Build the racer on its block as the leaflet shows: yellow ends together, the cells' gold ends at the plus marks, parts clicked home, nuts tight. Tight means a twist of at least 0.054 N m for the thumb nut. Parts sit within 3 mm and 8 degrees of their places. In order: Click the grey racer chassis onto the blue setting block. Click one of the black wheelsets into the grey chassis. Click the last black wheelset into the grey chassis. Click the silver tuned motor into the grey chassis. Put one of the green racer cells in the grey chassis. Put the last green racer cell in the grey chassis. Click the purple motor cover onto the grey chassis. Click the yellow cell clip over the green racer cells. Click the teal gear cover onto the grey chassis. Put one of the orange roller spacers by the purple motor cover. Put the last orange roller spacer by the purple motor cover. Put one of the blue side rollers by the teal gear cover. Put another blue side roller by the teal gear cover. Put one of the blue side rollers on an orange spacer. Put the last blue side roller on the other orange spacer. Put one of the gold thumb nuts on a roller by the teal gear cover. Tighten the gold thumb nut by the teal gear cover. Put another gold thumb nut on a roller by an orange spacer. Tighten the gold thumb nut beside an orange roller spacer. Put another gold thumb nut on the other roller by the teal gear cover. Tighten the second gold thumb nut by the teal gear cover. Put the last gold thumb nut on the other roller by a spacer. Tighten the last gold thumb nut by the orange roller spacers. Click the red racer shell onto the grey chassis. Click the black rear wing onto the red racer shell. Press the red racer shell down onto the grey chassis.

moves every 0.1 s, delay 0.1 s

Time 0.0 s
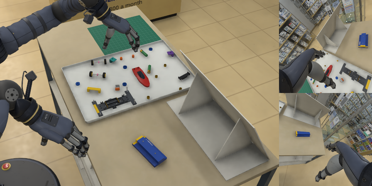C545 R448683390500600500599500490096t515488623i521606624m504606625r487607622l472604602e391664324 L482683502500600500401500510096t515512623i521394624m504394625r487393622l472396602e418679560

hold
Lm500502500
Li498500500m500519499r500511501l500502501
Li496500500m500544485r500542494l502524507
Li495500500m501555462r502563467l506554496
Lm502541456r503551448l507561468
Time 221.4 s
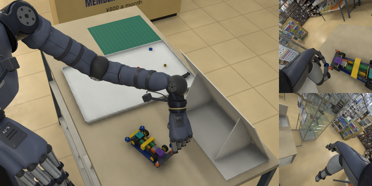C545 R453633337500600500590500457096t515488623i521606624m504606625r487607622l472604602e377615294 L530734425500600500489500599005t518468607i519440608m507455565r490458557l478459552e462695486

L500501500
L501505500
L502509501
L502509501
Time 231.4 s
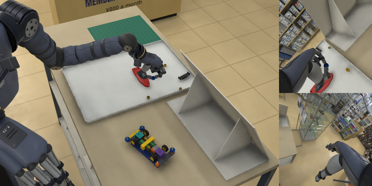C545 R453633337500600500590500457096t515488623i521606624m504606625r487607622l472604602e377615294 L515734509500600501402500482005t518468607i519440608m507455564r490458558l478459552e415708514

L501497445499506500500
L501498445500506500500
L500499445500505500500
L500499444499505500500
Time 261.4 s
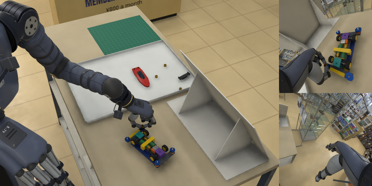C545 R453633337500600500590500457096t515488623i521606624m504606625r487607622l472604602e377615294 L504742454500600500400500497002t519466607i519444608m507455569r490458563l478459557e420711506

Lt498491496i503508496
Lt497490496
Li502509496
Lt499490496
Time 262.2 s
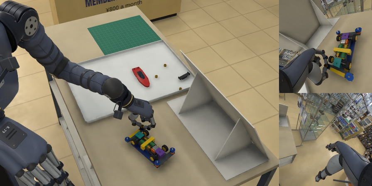C545 R453633337500600500590500457096t515488623i521606624m504606625r487607622l472604602e377615294 L504742454500600500400500497000t511465607i526445607m507455569r490458563l478459557e420711506

Lt502502500i499496500
Lt507503500i494496500
Lt510502500i491497500
Lt509501500i493499500
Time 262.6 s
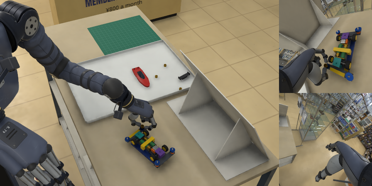C545 R453633337500600500590500457096t515488623i521606624m504606625r487607622l472604602e377615294 L504742454500600500400500497005t514468606i524440607m507455569r490458563l478459557e420711506

Lt505498499i497503499
Lt501494498i500508498
Lt500491497i502510497
Lt498491498i501508498
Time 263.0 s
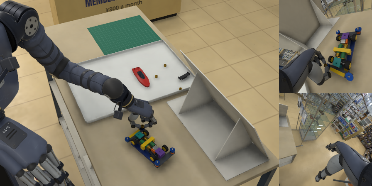C545 R453633337500600500590500457096t515488623i521606624m504606625r487607622l472604602e377615294 L504742454500600500400500497002t520467606i519443606m507455569r490458563l478459557e420711506

hold
Lt498492497i501508497
Lt498492496i502508496
Lt498491496i503508496
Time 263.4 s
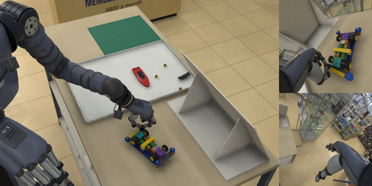C545 R453633337500600500590500457096t515488623i521606624m504606625r487607622l472604602e377615294 L504742454500600500400500497002t519466607i519443608m507455569r490458563l478459557e420711506

Lt497491496
Lt498490496i502509496
Lt499490496
Lt500490496
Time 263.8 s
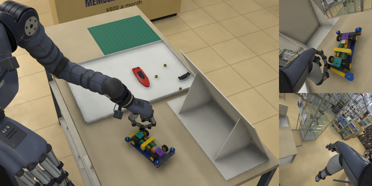C545 R453633337500600500590500457096t515488623i521606624m504606625r487607622l472604602e377615294 L504742454500600500400500497000t513465607i525445608m507455569r490458563l478459557e420711506

Lt498499500i501500500
Lt498501500i502497500
Lt498502500
Lt501502499i500496500
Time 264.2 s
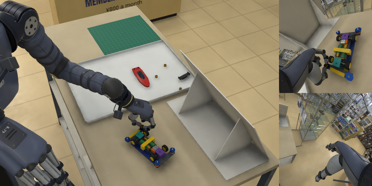C545 R453633337500600500590500457096t515488623i521606624m504606625r487607622l472604602e377615294 L504742454500600500400500497001t510465607i527444608m507455569r490458563l478459557e420711506

Lt505502499i495496500
Lt509503500i491496500
Lt510502500
Lt506499500i495501500
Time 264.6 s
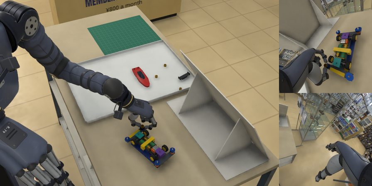C545 R453633337500600500590500457096t515488623i521606624m504606625r487607622l472604602e377615294 L504742454500600500400500497006t516468606i521439608m507455569r490458563l478459557e420711506

Lt502495498i499506498
Lt500491497i501510497
Lt498491497i502510496
hold
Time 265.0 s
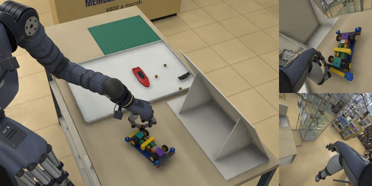C545 R453633337500600500590500457096t515488623i521606624m504606625r487607622l472604602e377615294 L504742454500600500400500497002t519467607i519443607m507455569r490458563l478459557e420711506

Lt498492497
Lt498492496
Lt498491496i502508496
Lt498491496
Lt498490496i502509496
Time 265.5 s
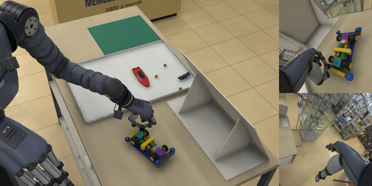C545 R453633337500600500591500457096t515488623i521606624m504606625r487607622l472604602e377615294 L504742454500600500400500497001t516466607i521443608m507455569r490458563l478459557e420711506

hold
Li501509496
Lt499498500i503502500
Lt498501500i503499500
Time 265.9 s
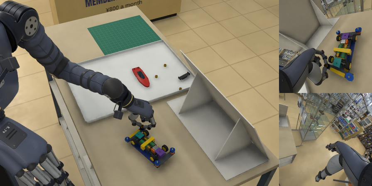C545 R453633337500600500590500457096t515488623i521606624m504606625r487607622l472604602e377615294 L504742454500600500400500497000t511465607i526446607m507455569r490458563l478459557e420711506

Lt497502500i503496500
Lt499502499i501496499
Lt503502500i497496500
Lt508502500i493497500
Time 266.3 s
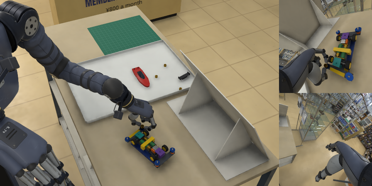C545 R453633337500600500590500457096t515488623i521606624m504606625r487607622l472604602e377615294 L504742454500600500400500497003t510467606i527441607m507455569r490458563l478459557e420711506

L500500500t510502500i491498500
Lt508500500i494500500
Lt504497499i498504499
Lt501493498i501508498
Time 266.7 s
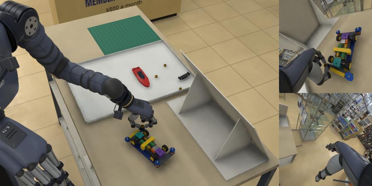C545 R453633337500600500590500457096t515488623i521606624m504606625r487607622l472604602e377615294 L504742454500600500400500497005t520468607i518440607m507455569r490458563l478459557e420711506

Lt500490497i502510497
Lt498492497
Li501508497
Lt498492496i501508496
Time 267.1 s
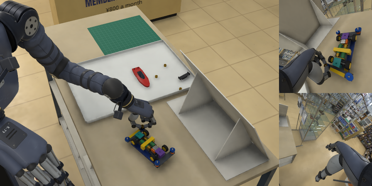C545 R453633337500600500590500457096t515488623i521606624m504606625r487607622l472604602e377615294 L504742454500600500400500497002t519466607i519443608m507455569r490458563l478459557e420711506

Lt498492496
Lt497491496i502508496
Lt497490496i502508496
hold
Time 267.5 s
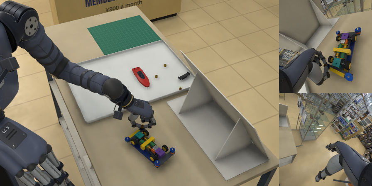C545 R453633336500600500590500457096t515488623i521606624m504606625r487607622l472604602e377615294 L504742454500600500400500497001t516466607i521444608m507455569r490458563l478459557e420711506

Lt499490496i501509496
Lt500490496
Lt497499500i503501500
Lt497501500i503497500
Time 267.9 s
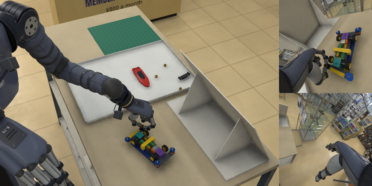C545 R453633337500600500590500457096t515488623i521606624m504606625r487607622l472604602e377615294 L504742454500600500400500497000t511464607i526446607m507455569r490458563l478459557e420711506

Lt497502499i502496500
Lt501502499i499495500
Lt506503499i494495500
Lt510503500i491497500
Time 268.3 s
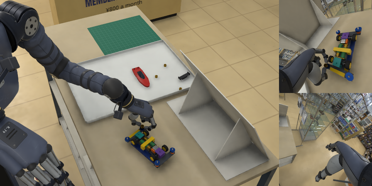C545 R453633337500600500590500457096t515488623i521606624m504606625r487607622l472604602e377615294 L504742454500600500400500497004t512467606i525440607m507455569r490458563l478459557e420711506

Lt510502500
Lt506498500i497502500
Lt502494499i500507498
Lt499491498i501510497
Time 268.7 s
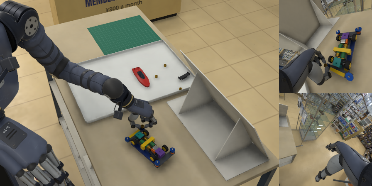C545 R453633337500600500590500457096t515488623i521606624m504606625r487607622l472604602e377615294 L504742454500600500400500497004t521467606i519442607m507455569r490458563l478459557e420711506

Lt498492497i501509497
Lt498492497
Lt498492496
Lt497492496i502508496
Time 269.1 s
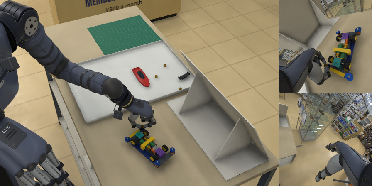C545 R453633337500600500590500457096t515488623i521606624m504606625r487607622l472604602e377615294 L504742454500600500400500497001t519466607i519444607m507455569r490458563l478459557e420711506

Lt497491496
Li503508496
Lt497490496
Li501509496
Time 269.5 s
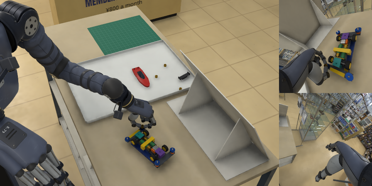C545 R453633337500600500590500457096t515488623i521606624m504606625r487607622l472604602e377615294 L504742454500600500400500497001t516466607i522444608m507455569r490458563l478459557e420711506

Lt499490496
Lt498498500i502502500
Lt496500499i503499499
Lt497501499i504497499
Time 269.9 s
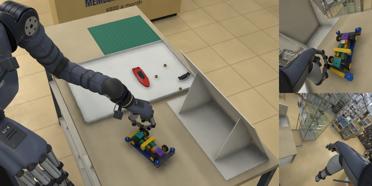C545 R453633337500600500590500457096t515488623i521606624m504606625r487607622l472604602e377615294 L504742454500600500400500497000t511465607i526445607m507455569r490458563l478459557e420711506

Lt499502499i501496500
Lt504502500i496495501
Lt509503500i492496500
Lt510502500i491498500
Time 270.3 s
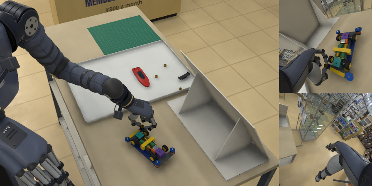C545 R453633337500600500590500457096t515488623i521606624m504606625r487607622l472604602e377615294 L504742454500600500400500497005t514468606i523439608m507455569r490458563l478459557e420711506

Lt507500500i495501500
Lt503496499i498505499
Lt500492498i501509498
Lt500490497i502510497
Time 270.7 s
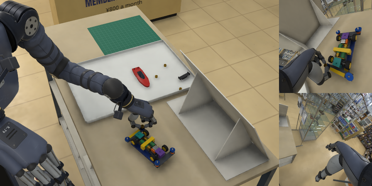C545 R453633337500600500590500457096t515488623i521606624m504606625r487607622l472604602e377615294 L504742454500600500400500497002t520467606i519443607m507455569r490458563l478459557e420711506

Lt498492497
Li501508496
Li501508496
Lt498492496i502508496
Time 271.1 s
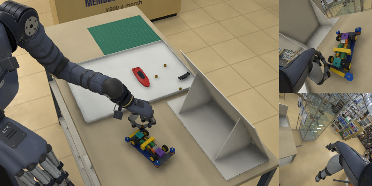C545 R453633337500600500590500457096t515488623i521606624m504606625r487607622l472604602e377615294 L504742454500600500400500497002t519466607i518444608m507455569r490458563l478459557e420711506

Lt498491496i503508496
Lt497490496
Li501509496
Lt499490496
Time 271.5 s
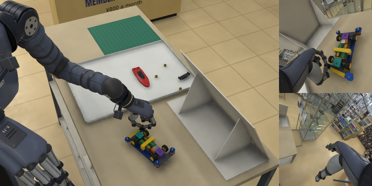C545 R453633337500600500590500457096t515488623i521606624m504606625r487607622l472604602e377615294 L504742454500600500400500497001t514466607i523444608m507455569r490458563l478459557e420711506

hold
Lt497499499i502500499
Lt496501499i503497499
Lt497501499
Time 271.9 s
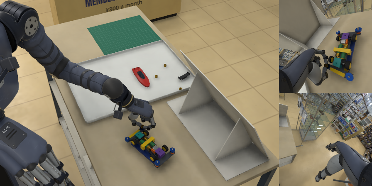C545 R453633337500600500590500457096t515488623i521606624m504606625r487607622l472604602e377615294 L504742454500600500400500497000t511465607i526445607m507455569r490458563l478459557e420711506

Lt502502500i499495500
Lt508503500i494496500
Lt510503500i490497500
Lt509501500i493499500
